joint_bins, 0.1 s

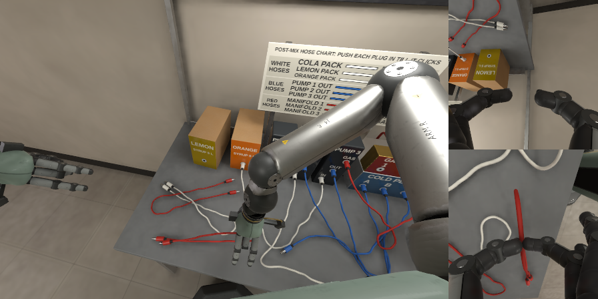R joints 99 27 -124 134 -55 -13 22, 311 -91 122, -4 11 -99, -98 19 6, 0, tips 0 -10 130, 23 77 145, 0 6 133, -23 78 145. L joints 91 99 -84 124 -54 10 -5, 492 387 331, 54 -39 -74, 58 82 -1, 26, tips 0 23 129, 23 -102 129, 0 -21 130, -23 -103 129. Torso joints 814. Base. Camera 132 -8 739, 66 -9 -74, -13 -99 0

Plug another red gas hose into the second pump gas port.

123 135 124 125 133 125 119 0 128 128 128 128 128 128 128 128 128 128 128 128 128 128 128 128 128 128 128 52 128 128 128 128 128 128 128 128 128 128 128 128 128 128 128 128
